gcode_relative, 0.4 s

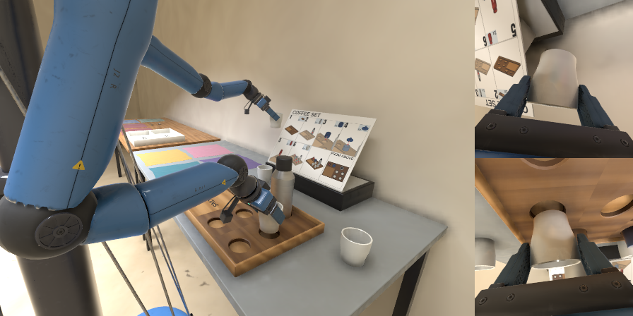R 384 -149 888, 66 11 -75, -17 99 0, 72. L 824 327 1091, 61 -43 -67, 58 82 0, 72. Base. Camera -14 -579 1233, 53 80 -30, 84 -55 2

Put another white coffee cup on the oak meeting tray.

T1 G91 G1 X-0.4 Y-1.9 Z-5.8 A0.0 B0.0 C0.0 S66.4
T2 G91 G1 X0.0 Y0.0 Z0.0 A0.0 B0.0 C0.0 S66.6
